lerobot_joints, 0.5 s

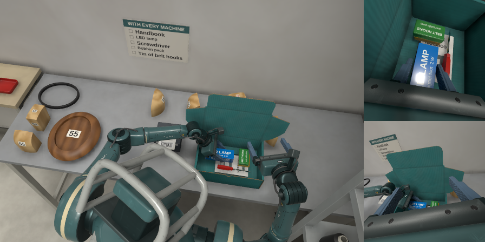R joints 26 31 24 137 -118 91 1, 445 -279 1144, 87 41 -27, 43 -90 1, 110. L joints 72 7 -86 69 -89 47 -27, 525 -142 860, 10 -66 -75, -99 -16 1, 54. Torso joints 365. Base. Camera -124 -139 1964, 56 17 -81, 30 -95 2
{"right_j1.pos": 26.0, "right_j2.pos": 30.9, "right_j3.pos": 23.6, "right_j4.pos": 137.1, "right_j5.pos": -118.0, "right_j6.pos": 90.5, "right_j7.pos": 1.2, "right_grip.pos": 100, "left_j1.pos": 72.3, "left_j2.pos": 7.3, "left_j3.pos": -86.1, "left_j4.pos": 68.7, "left_j5.pos": -88.6, "left_j6.pos": 46.6, "left_j7.pos": -27.1, "left_grip.pos": 49, "t1.pos": 364.7, "forward.pos": 0.0, "left.pos": 0.0, "turn_left.pos": 0.0}

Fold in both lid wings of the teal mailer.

{"right_j1.pos": 26.1, "right_j2.pos": 30.9, "right_j3.pos": 23.6, "right_j4.pos": 137.1, "right_j5.pos": -118.0, "right_j6.pos": 90.5, "right_j7.pos": 1.2, "right_grip.pos": 100, "left_j1.pos": 79.0, "left_j2.pos": 8.5, "left_j3.pos": -83.5, "left_j4.pos": 73.0, "left_j5.pos": -86.8, "left_j6.pos": 52.0, "left_j7.pos": -21.9, "left_grip.pos": 49, "t1.pos": 364.6, "forward.pos": 0.0, "left.pos": 0.0, "turn_left.pos": 0.0}
